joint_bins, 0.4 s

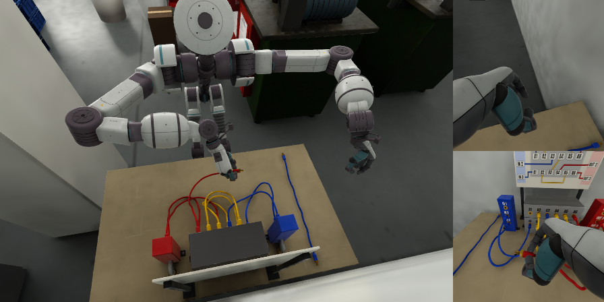R joints 131 39 -103 133 -132 67 -53, 610 57 172, 4 50 -87, 98 -17 -5, 2, tips 24 41 133, 27 71 136, 9 56 79. L joints 147 80 -112 103 -108 77 -51, 734 573 220, 48 -37 -80, 0 -91 42, 16, tips 24 -33 133, 25 -84 135, 9 -54 93. Torso joints 393. Base. Camera 1073 -98 1069, -54 13 -83, 19 98 3

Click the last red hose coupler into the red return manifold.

135 144 128 126 141 178 178 1 128 128 128 128 128 128 128 128 128 132 128 125 128 129 128 128 34 128 128 128 128 128 128 128 128 128 127 128 128 128
